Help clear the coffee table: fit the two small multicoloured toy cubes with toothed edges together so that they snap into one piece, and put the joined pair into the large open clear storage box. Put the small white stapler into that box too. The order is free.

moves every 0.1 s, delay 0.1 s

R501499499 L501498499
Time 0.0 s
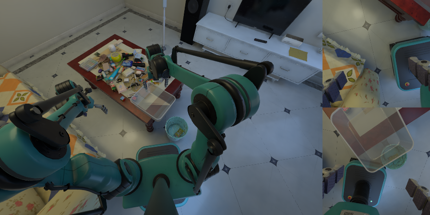C562 R492652368500600500599500515116e532550279 L398665325500600500599500515116e447547253

R501501499 L501501499
R501508499e499510502 L501508499e499509502
R501515499e500518501 L501515500e499518501
R500520499e500523501 L501519500e500523500
R500516499e500520501 L501515500e500520500
L501508499
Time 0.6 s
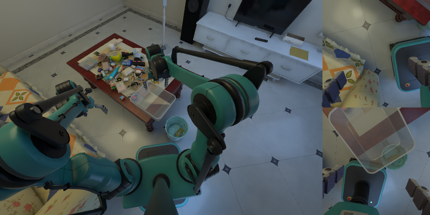C562 R492652368500600500599500515116e532550279 L398665325500600500599500515116e447547253

R501502499
hold
hold
hold
R507499500 L502502504500502500460
R514499501 L503506511500506500460
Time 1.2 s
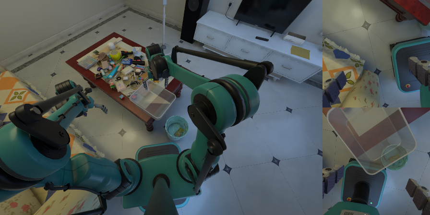C562 R492652368500600500599500515116e532550279 L398665325500600500599500515116e447547253

R527499503 L506513525501512500460
R536499505 L509520537501518501460
R543498505 L512527549502523501475
R546498506 L514531557502526501500
R547499506 L515534561502528500500
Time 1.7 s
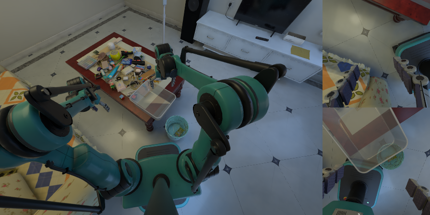C562 R504652370500600500599500515116e535550277 L401673339499600501600501492061e442550263

R547499506 L515535562502529501500
R547499505 L515535562502530501500
R545498505 L516535562502530501500
R537499504 L516534562502530501500
R527499503 L515535562502530501500
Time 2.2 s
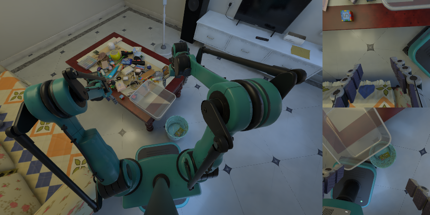C562 R524652373499600500599501515116e539549276 L407689365499600503587502451058e436562287

R515499501 L514535563502529501500
L514535563502529501500
L515535562502529502500
L515534561502529502500
L514532557502527502500
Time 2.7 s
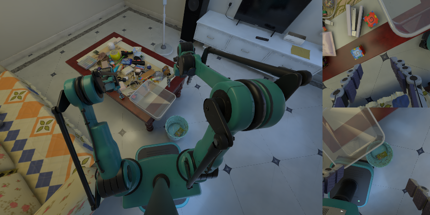C562 R529652373500600500599500515116e541549276 L413704392499600504558504419058e436580307

L511527551502524502500
L509520538502518501500
L506513526502512501500
L503506513
L501501505501503500500
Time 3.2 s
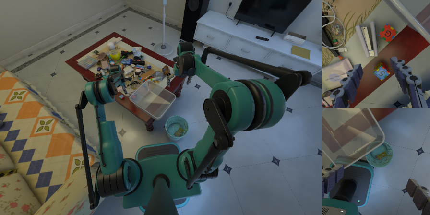C562 R529652373500600500599500515116e540549276 L417715410498600506532506406058e437599318

hold
hold
hold
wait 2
R501497499 L500497499
L500496499
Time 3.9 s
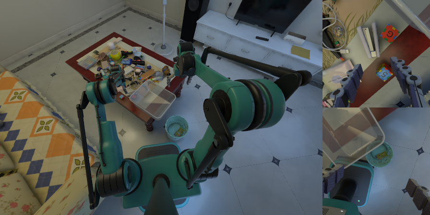C562 R529652373500600500599500515116e540549276 L417715411499600507531507405058e437600319

hold
hold
hold
L500503500
L499509501
L498521503
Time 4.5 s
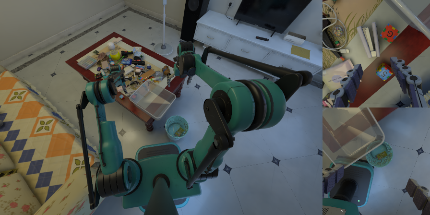C562 R529652373500600500599500515116e540549276 L417715411499600507531507405058e437600319

L497531505
L497540506
L497543506
L498538504
L498530503
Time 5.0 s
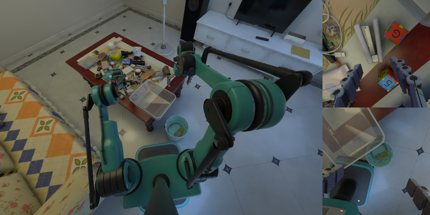C562 R529652373500600500599500515116e540549276 L416729413499600507531507405058e436612323

L499520501
L499514501
L500508500
hold
hold
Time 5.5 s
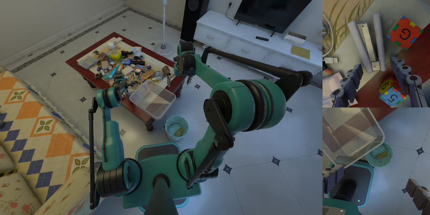C562 R529652373500600500599500515116e540549276 L416739414499600507531507405058e436621325

hold
L500498500500500501460
L500498500500500501460
L500498500500500500460
L500498499501500500460
L500498499501500500460
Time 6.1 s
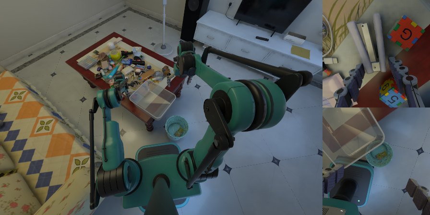C562 R529652373500600500599500515116e540549276 L416739414498600507531507405042e436621325

L500498499500500500490
L501498499500500500490
L501498500500500500490
hold
L500498500
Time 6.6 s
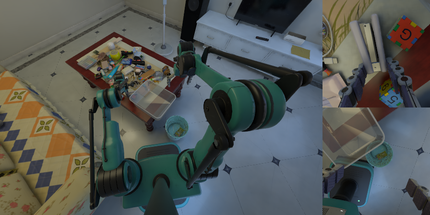C562 R529652373500600500599500515116e540549276 L416739414498600507531507405040e436621325

hold
hold
L500498499
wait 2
L500493499
L500487499
L500477499
L501471499
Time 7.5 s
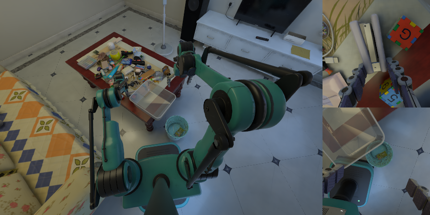C562 R529652373500600500599500515116e541549276 L416738414498600507531507405040e436619325

L501471500
L501477500
L500486500
hold
R500498499
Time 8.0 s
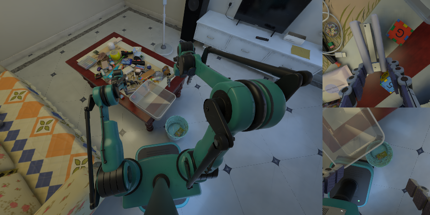C562 R529652373500600500599500515116e540549276 L416728414498600507531507405040e436612323

hold
L500498499
hold
L500494499
L500488499
L501475499
L501459499
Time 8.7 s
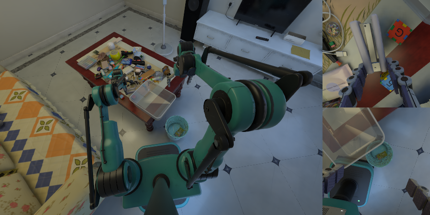C562 R529651373500600500599500515116e541549276 L416727414498600507531507405040e436611323

L507445496500498500500
L517436491500495500500
L533441484500491500500
L548454477500487500500
L560473471500484500500
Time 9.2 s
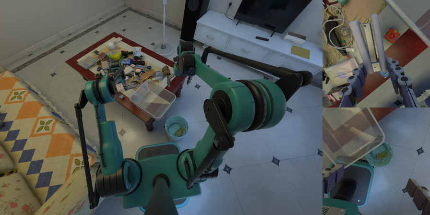C562 R529651373500600500599500515116e541549276 L421706412498600507535507407040e440594317

L566488467499482500500
L569497466499481499500
L569501466499481499500
L570503466500481499500
L570503465500481500500
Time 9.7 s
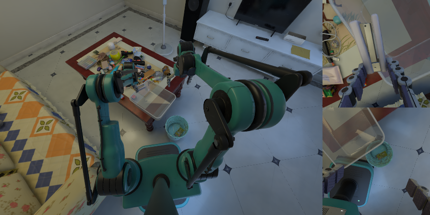C562 R529651373500600500599500515116e540549276 L447700399496600506558508419040e453580309

L569507466500481500500
L566514467499481499500
L557530472499484499500
L542547479499488499500
L526561487500493499500
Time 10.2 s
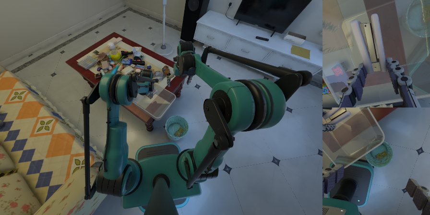C562 R529651373500600500599500515116e540549276 L476705386494600505578508438040e466578307

L512567493
L504561497
L500549498
L500535499
L499524499
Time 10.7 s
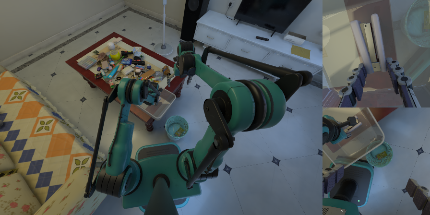C562 R529651373500600500599500515116e540549276 L483731382494600505582507443040e472595317

L500515499
hold
hold
hold
hold
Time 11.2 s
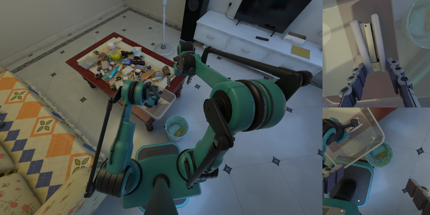C562 R529651373500600500599500515116e540549276 L483738382494600505582507443040e473601320

L499500500500500501517
hold
hold
hold
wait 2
L500491499
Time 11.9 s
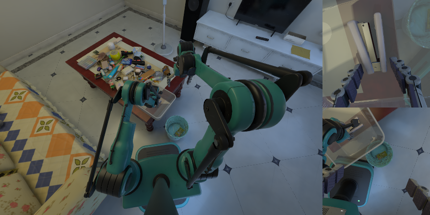C562 R529651373500600500599500515116e540549276 L482739382494600505582508443057e473601320

L500483499
L500467499
L500452500500499499500
L498438501500498499500
L494430502500495499500
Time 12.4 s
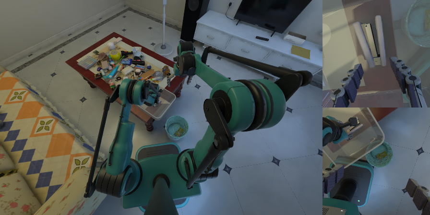C562 R529651373500600500599500515116e540549276 L483730382494600505582508443057e472594316

L485432505500486499500
L475439510500477498500
L465458515501468497500
L460475517501464496500
L457489519500461496500
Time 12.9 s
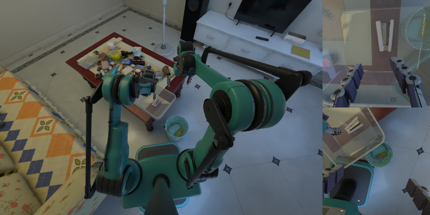C562 R529651373500600500599500515116e540549276 L476704386495600503593506463057e466577307

L457496519499461496500
L457498519499461496500
L458499518499461497500
L458499518499461498500
L458499518498461498500
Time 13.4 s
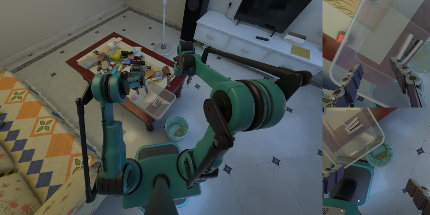C562 R529651373500600500599500515116e540549276 L458702394500600500598500519057e456580309

L458499518498461498500
L458500518498461498500
L458504518498462498500
L460512517497463498500
L468527514498471499500
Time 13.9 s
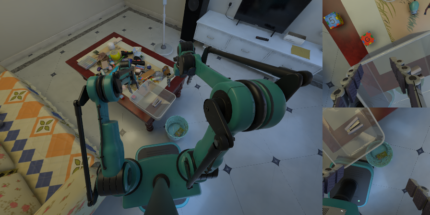C562 R529651373500600500599500515116e540549276 L440702401504600498572499570057e447587314

L478540510498480499500
L488539505500489500500
L495529501
L499515499
L500505499
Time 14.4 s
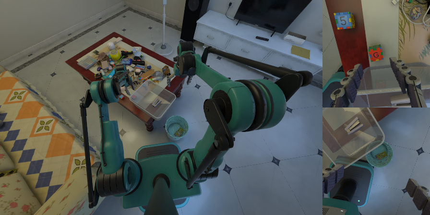C562 R529651373500600500599500515116e541549276 L431716405506600497548500588057e442600320

hold
hold
hold
L501504499
L501512499
L502527499
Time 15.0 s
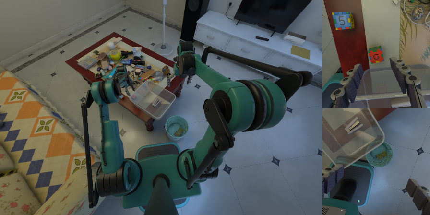C562 R529651373500600500599500515116e540549276 L431718406506600497548500588057e442601321

L503537499
L503540498
L503535498
L502526498
L502519499
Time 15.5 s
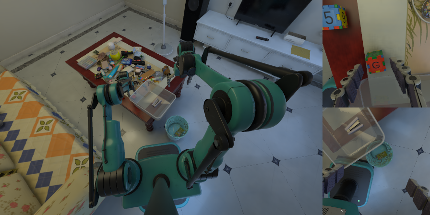C562 R529651373500600500599500515116e540549276 L432733405506600497548500588057e441611324

L501511499
hold
hold
hold
L500498499500500500460
L500498500499500500460
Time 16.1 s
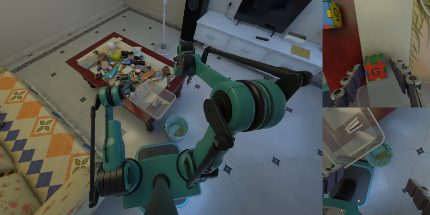C562 R529651373500600500599500515116e540549276 L432738405506600497548500588057e441616325

L500498500499500500460
L500498500500500500460
L500498499500500500490
L500498499501500500490
L500498499500500500490
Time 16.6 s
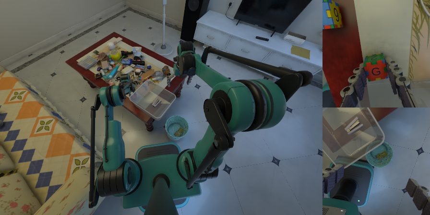C562 R529651373500600500599500515116e540549276 L432738405506600496548500588036e441616325

hold
hold
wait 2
L500492500500501500500
L499485499501504500500
L495482496501513500500
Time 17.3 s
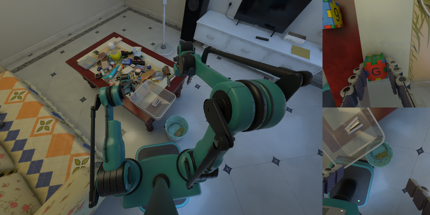C562 R529651373500600500599500515116e540549276 L432738405506600496548500588036e441616325

L491484492501525501500
L487490488501535501500
L484495486501542501500
L483498486501545501500
L482498486500546501500
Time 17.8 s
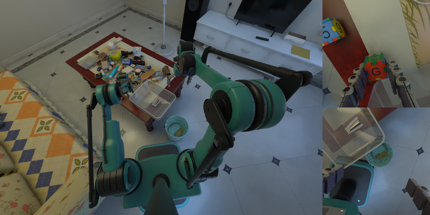C562 R529651373500600500599500515116e540549276 L429733402504600496576500564036e440609323

L483498486500546501500
L483498485500546501500
L483499485500547500500
L483499485499547500500
L483499485498547500500
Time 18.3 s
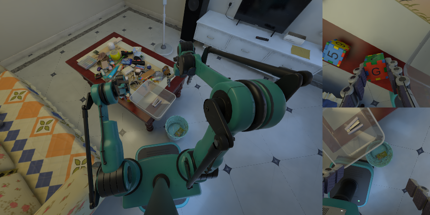C562 R529651373500600500599500515116e540549276 L421733396500600496600500502036e438606322

L484499486498545501500
L487503488498540501500
L490508490499532500500
L495512493499520500500
L498514496
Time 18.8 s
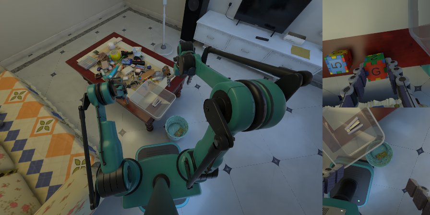C562 R529651373500600500599500515116e540549276 L415734391496600494582500443036e435605321

L501510498
hold
hold
hold
L500500500500500500519
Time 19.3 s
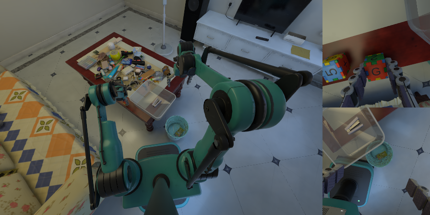C562 R529651373500600500599500515116e540549276 L414738390496600494577500436036e435608322

hold
hold
hold
L501498499
hold
hold
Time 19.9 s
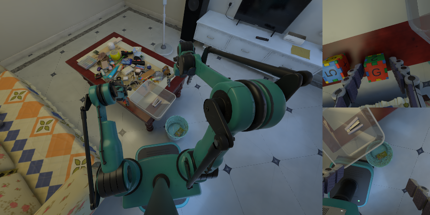C562 R529651373500600500599500515116e540549276 L415739390496600494577500436055e435608322

hold
L500498500502500498500
L499498499505500496500
L498498498511500491500
L499498497516500487500
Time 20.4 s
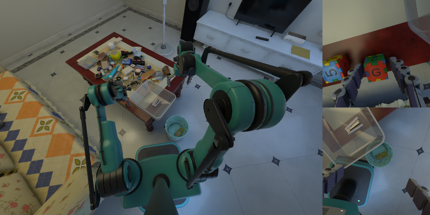C562 R529651373500600500599500515116e540549276 L414738390498600497577500436055e434607321

L498499497522500482500
L498499497526500479500
L497499497528500477500
L498499498528500476500
L498499498526500478500
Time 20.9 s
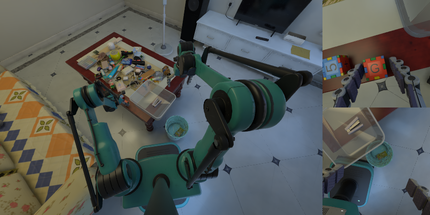C562 R529651373500600500599500515116e541549276 L414739389525592530577500436055e423604317

L498499498523500481500
L498499498517500485500
L499499498512500490500
hold
L500498499503500498500
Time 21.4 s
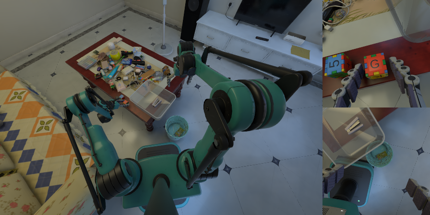C562 R529651373500600500599500515116e541549276 L413739388544572553577500436055e411614313

L500498499501500499500
hold
hold
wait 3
L502499500
hold
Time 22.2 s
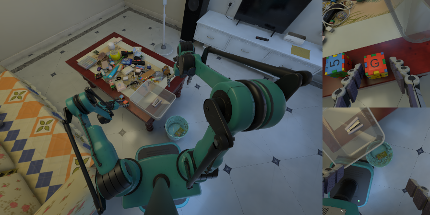C562 R529651373500600500599500515116e541549276 L413739388545571555577500436055e410615313

hold
L501498500
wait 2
L500498500500500500460
L500498500500500500460
L500499499500500500460
hold
